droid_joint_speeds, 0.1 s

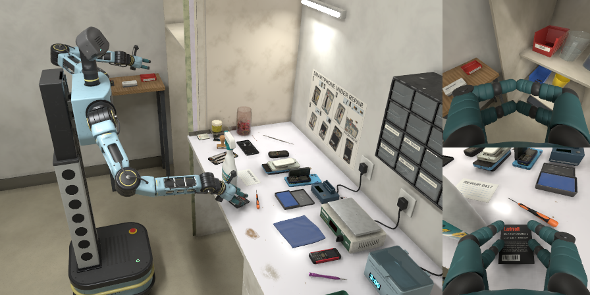R joints 12 53 -13 79 80 -39 55, 593 -420 34, 72 27 -64, 35 -94 0, 35, tips 19 -26 131, 19 25 131, -19 28 132, -19 -29 132. L joints 67 138 -72 136 -142 39 -12, 356 601 320, 70 59 -41, 64 -77 0, 0, tips 19 6 108, 19 -7 108, -19 -6 108, -19 7 108. Torso joints 652. Base. Camera 105 -1734 1087, 25 83 -50, 96 -29 0

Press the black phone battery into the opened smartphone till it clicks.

[-0.13, 0.16, 0.10, 0.23, 0.00, -0.04, 0.19, 0.68, 0.000, 0.000, 0.000, 0.000, 0.000, 0.000, 0.000, 0.000, 0.000, 0.000, 0.000, 0.000, 0.00, -0.01, 0.00, 0.00, 0.00, 0.01, 0.00, 1.00, 0.000, 0.000, 0.000, 0.000, 0.000, 0.000, 0.000, 0.000, 0.000, 0.000, 0.000, 0.000, 0.000, 0.000, 0.000, 0.00]
